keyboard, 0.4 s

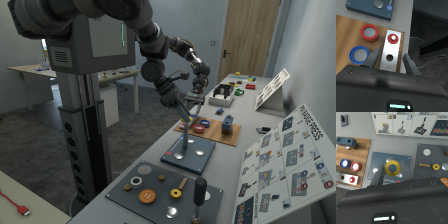R 80 267 605, 61 79 -8, -12 -1 -99, 42. L 139 392 931, -31 73 -61, -89 0 46, 65. Base. Camera 451, 1 38 92, 100 -3 0

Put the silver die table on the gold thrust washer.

R> d6 f17 w37 q8 j2 x2
